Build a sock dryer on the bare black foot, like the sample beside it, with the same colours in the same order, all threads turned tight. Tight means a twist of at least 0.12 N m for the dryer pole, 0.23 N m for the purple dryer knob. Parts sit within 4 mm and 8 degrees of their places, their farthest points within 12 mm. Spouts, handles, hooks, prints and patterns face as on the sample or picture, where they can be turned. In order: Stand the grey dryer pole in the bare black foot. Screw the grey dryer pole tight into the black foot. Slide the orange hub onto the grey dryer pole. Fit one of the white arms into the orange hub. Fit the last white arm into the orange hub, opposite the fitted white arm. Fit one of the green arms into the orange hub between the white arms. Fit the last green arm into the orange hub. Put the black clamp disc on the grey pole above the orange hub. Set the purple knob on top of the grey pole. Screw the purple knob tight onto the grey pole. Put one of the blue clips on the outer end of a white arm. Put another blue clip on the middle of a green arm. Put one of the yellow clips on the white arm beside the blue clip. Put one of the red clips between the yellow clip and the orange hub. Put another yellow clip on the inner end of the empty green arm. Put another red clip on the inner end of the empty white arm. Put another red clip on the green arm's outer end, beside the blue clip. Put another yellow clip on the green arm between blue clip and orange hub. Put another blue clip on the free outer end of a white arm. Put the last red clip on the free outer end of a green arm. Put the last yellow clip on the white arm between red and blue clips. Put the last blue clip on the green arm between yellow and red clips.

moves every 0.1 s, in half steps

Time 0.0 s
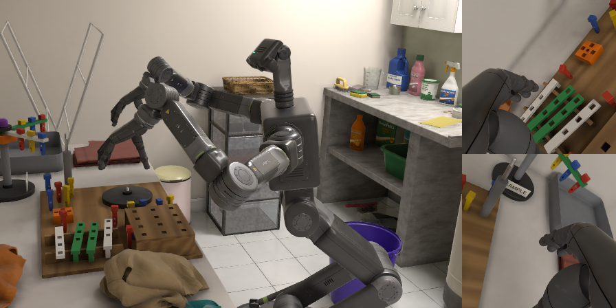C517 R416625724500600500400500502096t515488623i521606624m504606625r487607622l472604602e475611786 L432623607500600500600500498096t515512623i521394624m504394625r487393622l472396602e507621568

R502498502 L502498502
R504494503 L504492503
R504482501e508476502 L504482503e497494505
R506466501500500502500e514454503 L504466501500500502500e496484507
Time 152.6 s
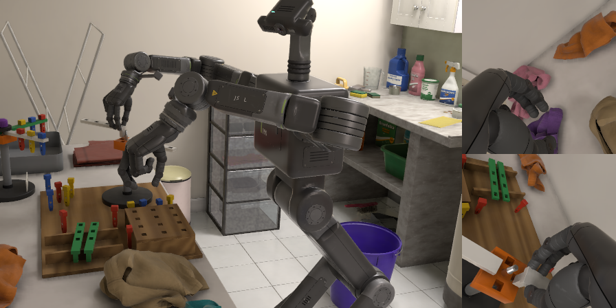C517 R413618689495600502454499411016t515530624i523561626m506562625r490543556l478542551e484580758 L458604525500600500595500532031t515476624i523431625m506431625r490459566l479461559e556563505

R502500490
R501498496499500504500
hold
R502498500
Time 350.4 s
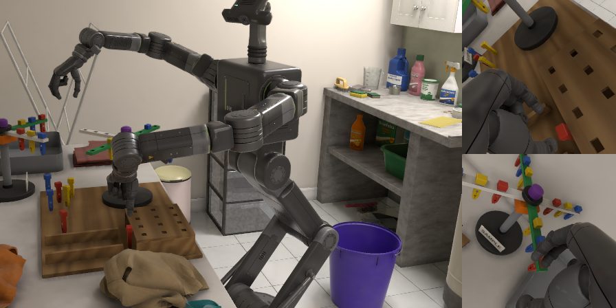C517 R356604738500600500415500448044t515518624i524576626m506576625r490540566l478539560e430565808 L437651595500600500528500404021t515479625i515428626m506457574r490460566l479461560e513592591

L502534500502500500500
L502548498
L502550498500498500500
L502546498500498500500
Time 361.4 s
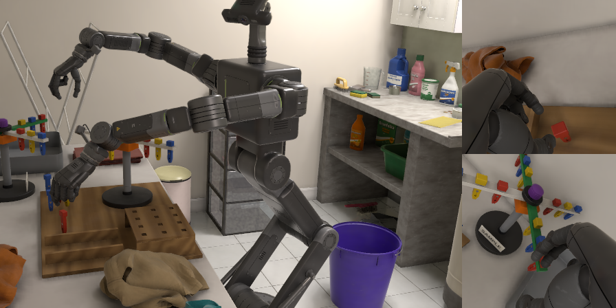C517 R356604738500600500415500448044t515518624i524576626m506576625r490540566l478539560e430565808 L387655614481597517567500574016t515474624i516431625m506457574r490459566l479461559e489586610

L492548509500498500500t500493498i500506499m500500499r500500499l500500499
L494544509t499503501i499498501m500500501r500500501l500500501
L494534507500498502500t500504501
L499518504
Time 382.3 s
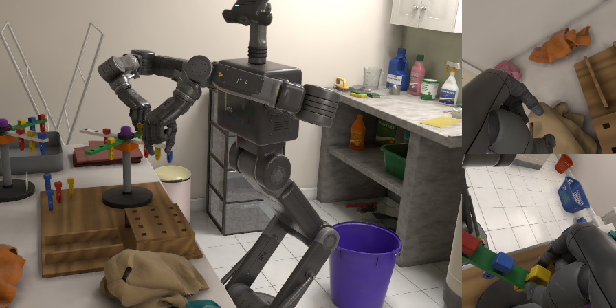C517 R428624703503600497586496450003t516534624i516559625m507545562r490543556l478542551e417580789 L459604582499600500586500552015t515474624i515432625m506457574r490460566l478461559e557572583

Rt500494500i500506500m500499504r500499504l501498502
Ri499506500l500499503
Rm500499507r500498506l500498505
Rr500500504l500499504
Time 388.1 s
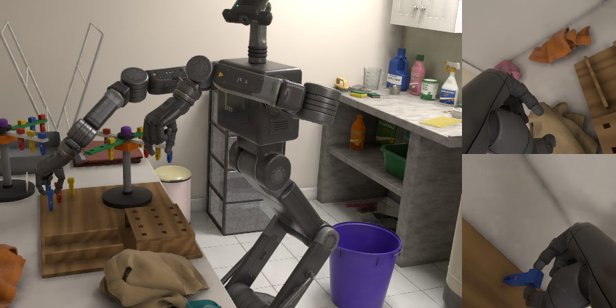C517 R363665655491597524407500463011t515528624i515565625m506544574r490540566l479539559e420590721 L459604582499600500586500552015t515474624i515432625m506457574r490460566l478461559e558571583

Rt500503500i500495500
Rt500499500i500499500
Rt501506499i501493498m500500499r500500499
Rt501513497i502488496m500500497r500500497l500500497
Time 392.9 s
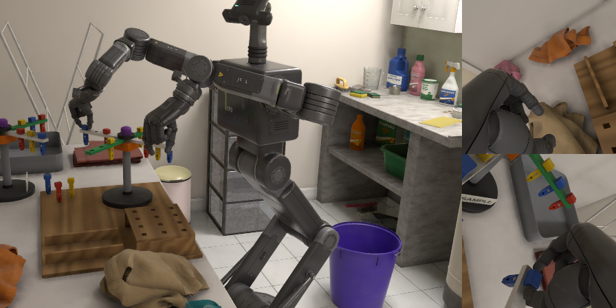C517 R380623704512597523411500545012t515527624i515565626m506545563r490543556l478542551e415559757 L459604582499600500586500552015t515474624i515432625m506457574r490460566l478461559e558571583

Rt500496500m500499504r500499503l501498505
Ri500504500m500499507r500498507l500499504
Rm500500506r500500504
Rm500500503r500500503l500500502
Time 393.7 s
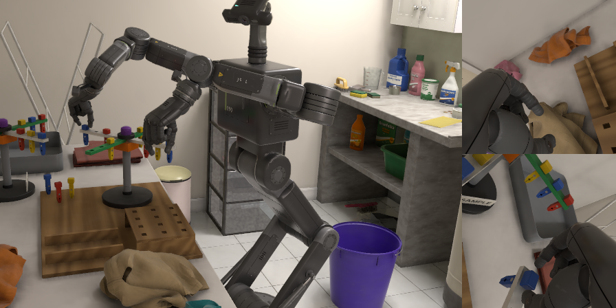C517 R379620704512597523411500545018t515524624i515571626m506543572r490541565l478540558e415558757 L459604582499600500586500552015t515474624i515432625m506457574r490460566l478461559e558571583

R499454496497506505500m500500502r500499501l500500501
R495484483492516511500
R488526467488528518500
R480562449481544525500l501499501e494534438
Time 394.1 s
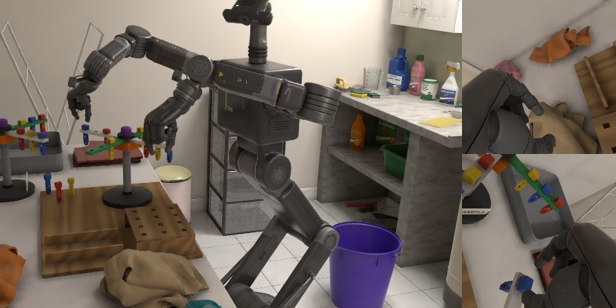C517 R378617700507598517416497554018t515524624i515571626m506543574r490540566l478540559e416557754 L459604582499600500586500552015t515474624i515432625m506457574r490460566l478461559e558571583

R474580429471558531500e496548418
R471590421465564532500
R472598425463564529500
R478594438467554524500
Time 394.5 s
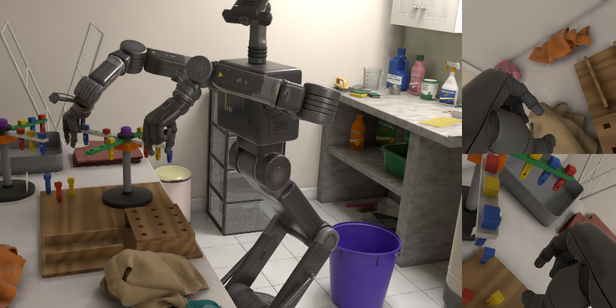C517 R371635683489599496447498585018t515523624i515571626m506543574r490540566l479539560e415570736 L459604582499600500586500552015t515474624i515432625m506457574r490460566l478461559e558571583

R482580456472540517500
R488562471480526510500
R489548483489514506500
R493534493493506503500e506518481
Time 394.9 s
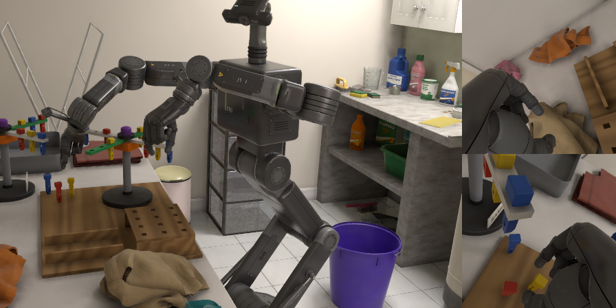C517 R368649675479597485466507594018t515523624i515571626m506543574r490540566l479539560e417582728 L459604582499600500586500552015t515474624i515432625m506457574r490460566l478461559e558571583

Re502508490
hold
hold
hold
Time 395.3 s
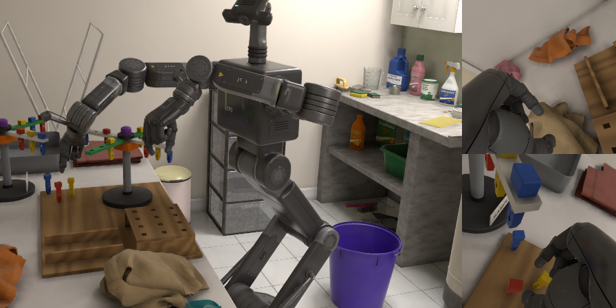C517 R367651675478596484467508594018t515523624i515571626m506543574r490540566l479539560e417582728 L459604582499600500586500552015t515474624i515432625m506457574r490460566l478461559e558571583

R498514500i500499500
R495532497500500498500t500504499i500495499l500500499
R493546494t500501500i500498500l501500500
R491548494t500504499i500496499l500500499
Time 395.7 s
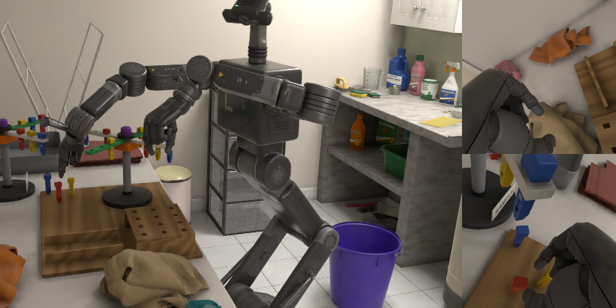C517 R366657674479597485467508594015t515526624i515568625m506543574r490540566l479539559e418587725 L459604582499600500586500552015t515474624i515432625m506457574r490460566l478461559e558571583

R491544494t500499500i500501500l500500501
R493536496
R496520499t500498501
hold
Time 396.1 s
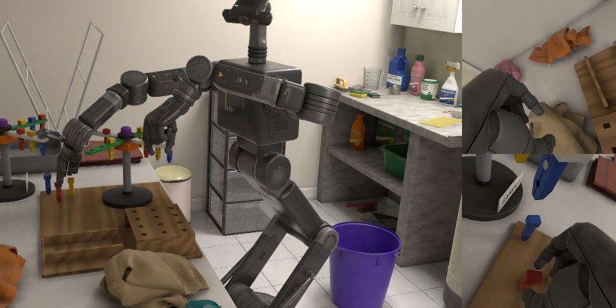C517 R365664673479597485467508594015t515525624i516568625m506543574r490540566l479539560e420593721 L459604582499600500586500552015t515474624i515432625m506457574r490460566l478461559e558571583

hold
R502498502
hold
Rt500506500i500496500
hold
Rt500505500i500496500
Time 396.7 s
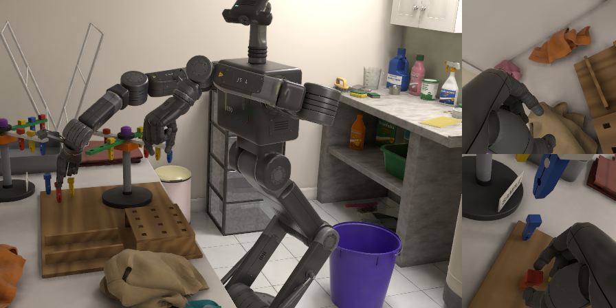C517 R365665673479597485467508594012t515527625i516567625m506543574r490540566l479539560e420593721 L459604582499600500586500552015t515474624i515432625m506457574r490460566l478461559e558571583

Rt500505500i500496500
Ri500496500
Rt500505500i500496500
Rt500501500i500499500
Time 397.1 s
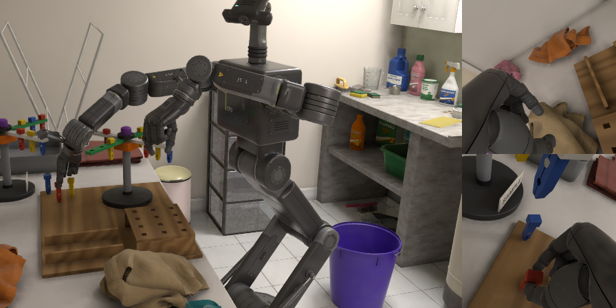C517 R365665673479597485467508594005t515533625i516562626m506543574r490540566l479539560e420593721 L459604582499600500586500552015t515474624i515432625m506457574r490460566l478461559e558571583

Rt501507498i501493498m500500499r500500499l500500499
Rt501513495i502487495m500500497r500500497l501500497
Rt501517494i502484494
R501484504m500500497r500500497l501501497
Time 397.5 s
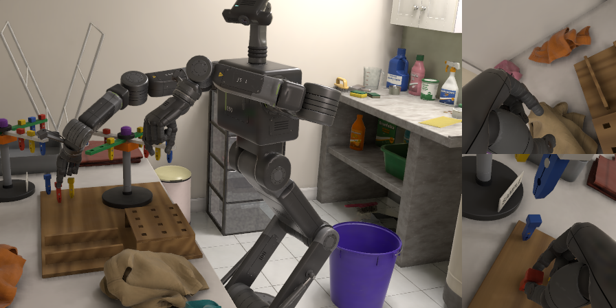C517 R365665673479597485467508594002t516534624i516561625m507543572r490540563l479539558e420593721 L459604582499600500586500552015t515474624i515432625m506457574r490460566l478461559e558571583

R502460502i503484495m500500497r500500497l501501497e496474501
R507430497500496500500m500500497e494450509
R520404490502490498500m500500497r500500497l500500498
R535386479503480496500
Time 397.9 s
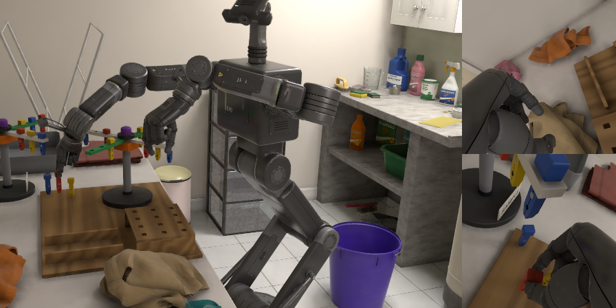C517 R366656672479597484465508593002t516534624i516560625m507544569r490540561l479540555e419584723 L459604582499600500586500552015t515474624i515432625m506457574r490460566l478461559e558571583

R547378469503474496500m500500497r500501497l500500498
R555378462501468496500e507424507
R557378459501464496500m500500497l500501498e512424500
R560382455503460495500e519430498
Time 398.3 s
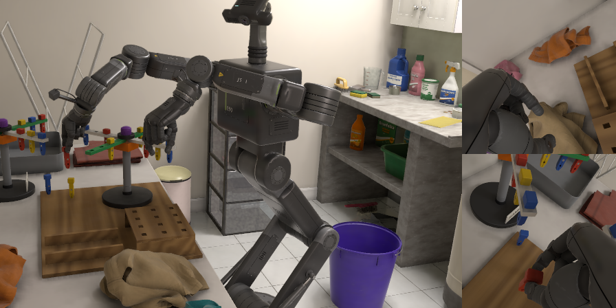C517 R375631665485597482448507585003t516534624i516560625m507544565r490541558l479540553e420568726 L459604582499600500586500552015t515474624i515432625m506457574r490460566l478461559e558571583

R563388452505454495500m500501498r500501499l500501499e523436497
R568402446504446499500
R573422441502438502500
R571442451498448508500r499501499l500501499
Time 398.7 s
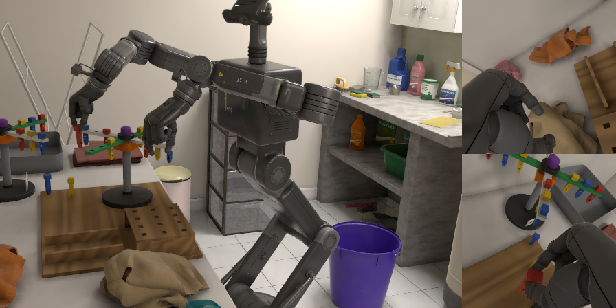C517 R391609652494598481419506558003t516534624i516560625m507545563r490542557l478541551e424557725 L459604582499600500586500552015t515474624i515432625m506457574r490460566l478461559e558571583

R561458472495474513500
R543482488493494513500
R523516498494500507500
R508530502e498506498
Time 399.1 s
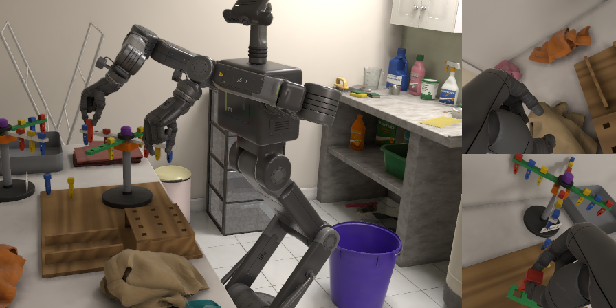C517 R400605647488597477412501548003t516534624i516560625m507545563r490542556l478542551e425554725 L459604582499600500586500552015t515474624i515432625m506457574r490460566l478461559e557571583

R499520504
hold
R501498504
hold
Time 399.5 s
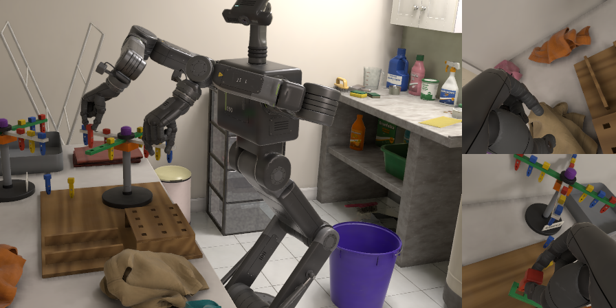C517 R400608647489597477412501548003t516534624i516560625m507545563r489542556l478542551e425554725 L459604582499600500586500552015t515474624i515432625m506457574r490460566l478461559e557571583

hold
hold
hold
R499500504
hold
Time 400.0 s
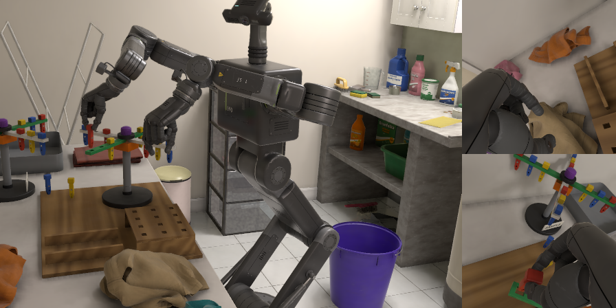C517 R400608647489597477412501548003t516534624i516560625m507545563r489542556l478542551e425554725 L459604582499600500586500552015t515474624i515432625m506457574r490460566l478461559e557571583

hold
hold
R501498504500508500500
R501500504500516498500
R504502503500520498500
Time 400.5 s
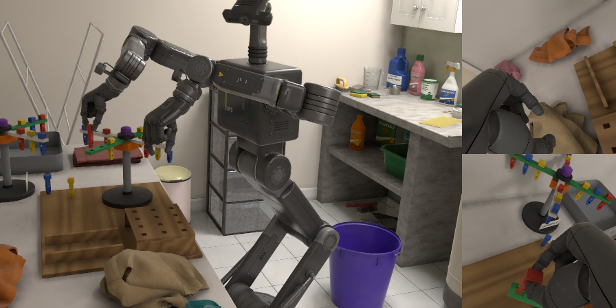C517 R400608648488597478415501552003t516534624i516560625m507545563r489542556l478542551e425554724 L459604582499600500586500552015t515474624i515432625m506457574r490460566l478461559e557571583

R504500501500518498500
R502498502500512498500
hold
hold
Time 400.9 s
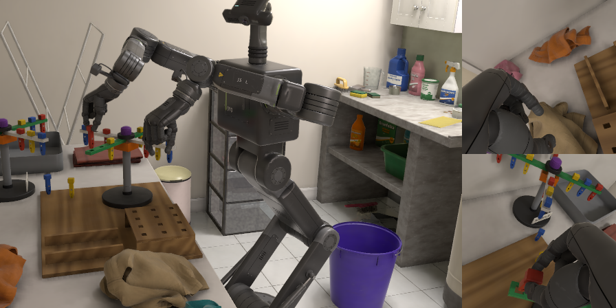C517 R400608648487597480420502560003t516534624i516560625m507545563r489542556l478542551e426555721 L459604582499600500586500552015t515474624i515432625m506457574r490460566l478461559e557571583

hold
R502500502
R502504500
R502514500
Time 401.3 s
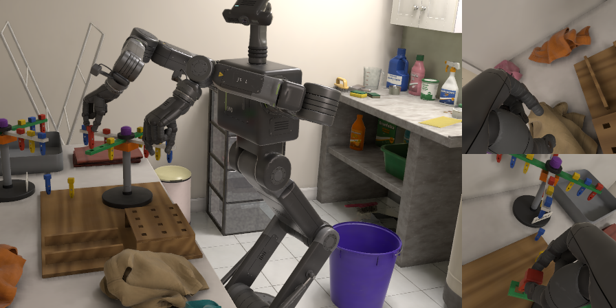C517 R400609647487597480420502560003t516534624i516560625m507545563r489542556l478542551e426556721 L459604582499600500586500552015t515474624i515432625m506457574r490460566l478461559e557571583

R500524502
R499532504t502516494r500501500
R499538504
R501550504
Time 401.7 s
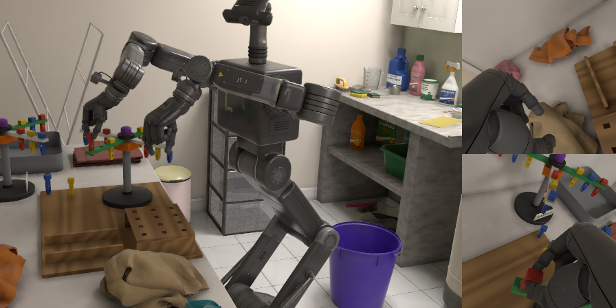C517 R400614647487597480420502560003t516535624i516561625m507545563r490543556l478542551e425559721 L459604582499600500586500552015t515474624i515432625m506457574r490460566l478461559e557571583

R501558504e493528494
R499540504e496516497
hold
hold
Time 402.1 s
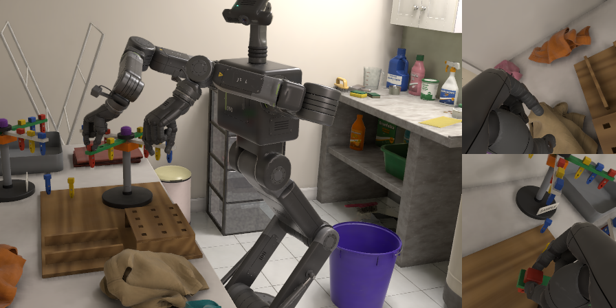C517 R400624647487597479420502560003t516535624i516561625m507545563r490543556l478542551e424562720 L459604582499600500586500552015t515474624i515432625m506457574r490460566l478461559e558570583

hold
R502498502
Rt501511497i501488496
Rt500504499i500496499
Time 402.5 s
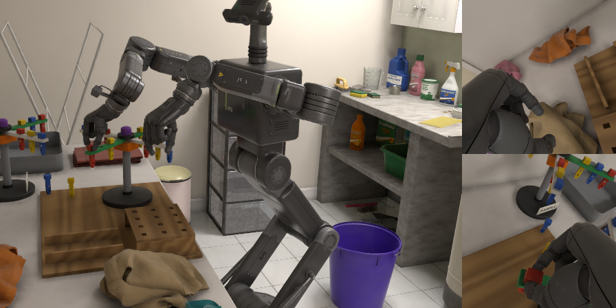C517 R400624647487597479420502560003t516534624i516561625m507545563r490543556l478542551e424563720 L459604582499600500586500552015t515474624i515432625m506457574r490460566l478461559e558570583

Rt500499500i500501500
Rt500499500
Rt500499500i500502500
Rt500498500i500502500
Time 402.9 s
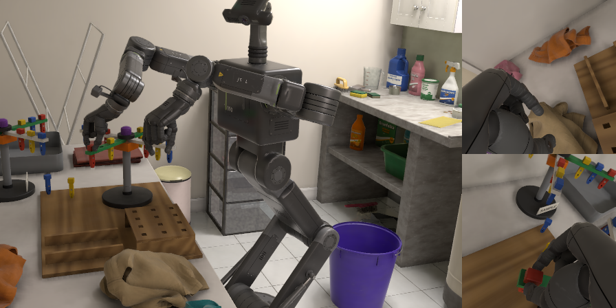C517 R400624647487597480420502560006t516532624i516563626m507545563r490543556l478542551e424563720 L459604582499600500586500552015t515474624i515432625m506457574r490460566l478461559e558570583

Rt500494500i500505500m500500502r500499501l500499501
Rt500493500i500505500m500499506r500499502l501497503
Rt499495500i499504500m500498507r500498506l500499504
Rm500499507r500499504l501498504
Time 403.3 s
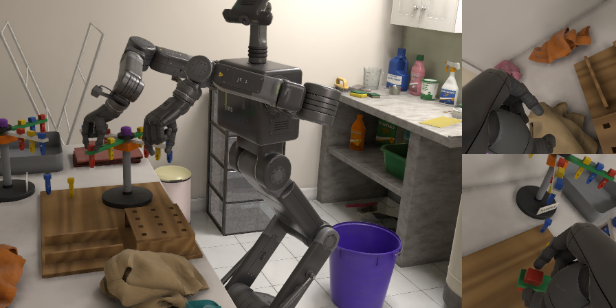C517 R400624647487597480420502560015t516526624i515569626m507543569r490541560l478540554e424563720 L459604582499600500586500552015t515474624i515432625m506457574r490460566l478461559e558570583

Rt499499500m500500502r500499507l501499505
Rm500500502
R501492504m499500502r500499503l500501503
R501470504r500500501l500500502
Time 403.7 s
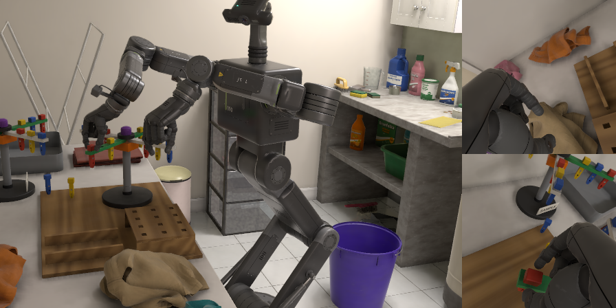C517 R400623647487597480420502560016t515525624i515569626m506543573r490540565l478539559e424562720 L459604582499600500586500552015t515474624i515432625m506457574r490460566l478461559e558570583

R501448504m500501502
R502444511502504500500
R500460522507510497500
R482492547512524492500
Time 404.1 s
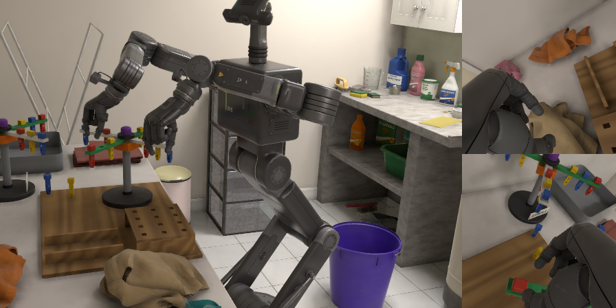C517 R400614649487597482422501562016t515525624i515569626m507543574r490540566l478539560e425558721 L459604582499600500586500552015t515474624i515432625m506457574r490460566l478461559e558570583

R461524574517538489500e490514508
R433546588515546489500e481530514
R414556591511546488500e476542518
R413572586508540489500e476552520
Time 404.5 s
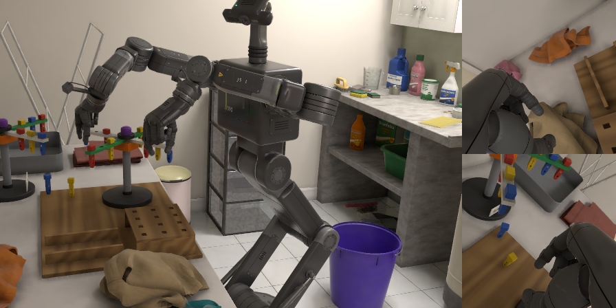C517 R386624668493600495446501584016t515525624i515569626m507544574r490540566l478539560e422564724 L459604582499600500586500552015t515474624i515432625m506457574r490460566l478461559e557570583

R422586582506532489500e476558518
R434598572506522491500e480564516
R446604565504516493500e483566515
R464590546503508496500e489558506
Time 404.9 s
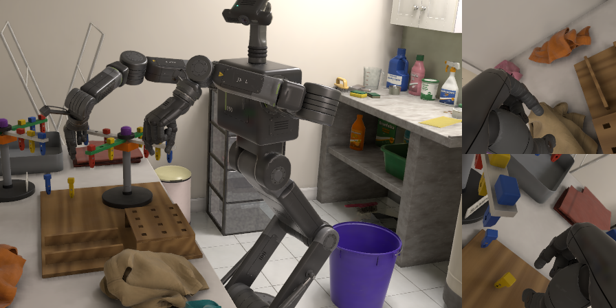C517 R374642680499600499458500591016t515525624i515569626m507544574r490540566l478539560e417576728 L459604582499600500586500552015t515474624i515432625m506457574r490460566l478461559e558571583

R480568527500504498500e496538499
R494534511e499520496
R501512504500500500500
hold
hold
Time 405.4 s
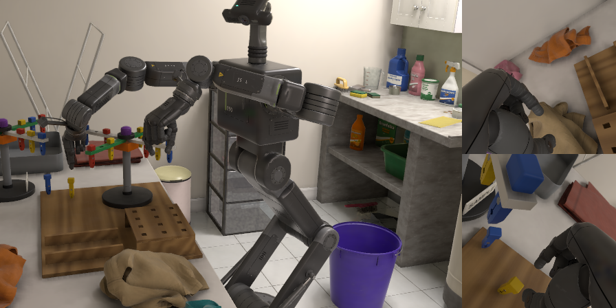C517 R372651684500600500460500592016t515525624i515569626m507544574r490540566l478539560e417581728 L459604582499600500586500552015t515474624i515432625m506457574r490460566l478461559e558571583

hold
R500514502
R500532500500502500500
R502548500
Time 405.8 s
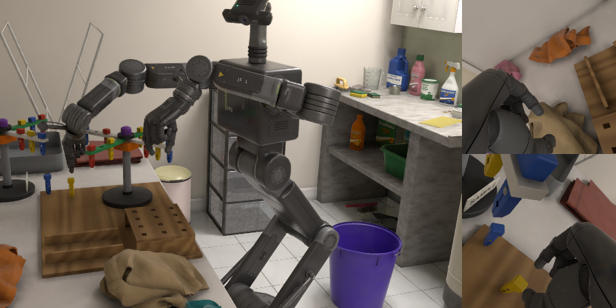C517 R372654683500600500460500592016t515525624i515569626m507544574r490540566l478539560e417583727 L459604582499600500586500552015t515474624i515432625m506457574r490460566l478461559e558571583

R502550502
R501546504
R500536502500500500500
R500520502
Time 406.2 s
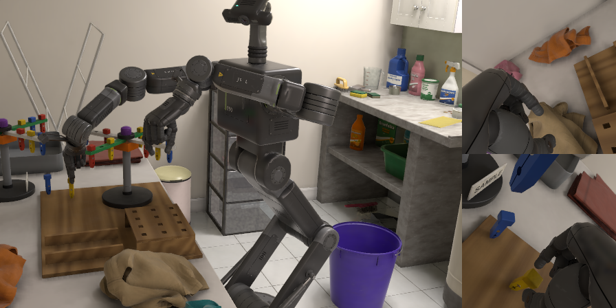C517 R372664683500600500461500592016t515525624i515569626m507544574r490540566l478539560e418590725 L459604582499600500586500552015t515474624i515432625m506457574r490460566l478461559e558571583

hold
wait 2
Rt500505500i500494500
hold
Ri500494500
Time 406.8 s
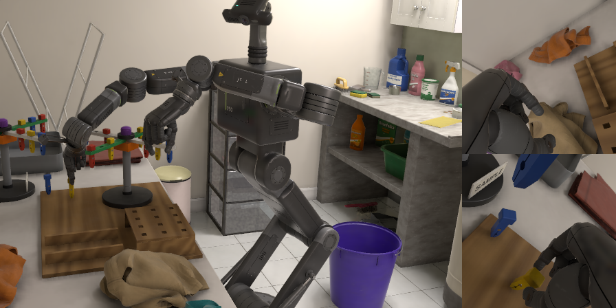C517 R372665683500600500461500592010t515529624i515565626m507544574r490540566l478539560e418590725 L459604582499600500586500552015t515474624i515432625m506457574r490460566l478461559e558571583

Rt500504500i501493500
Ri501494500
Rt500504500i501493500
Rt500504499i500495498
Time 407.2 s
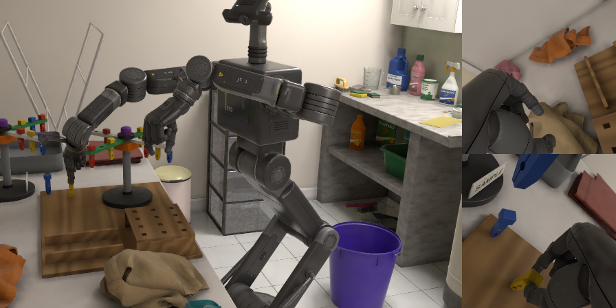C517 R372665683500600500461500592006t515531625i516560627m507544574r490540566l478539560e418590725 L459604582499600500586500552015t515474624i515432625m506457574r490460566l478461559e558571583

Rt501511497i501489496m500500497r500500498l501501498
Rt502517494i503484493r500500497
Rt502517494m500500497r500500497l501500497
R502484502t502518494i503483493m500500497r500500497l501500498
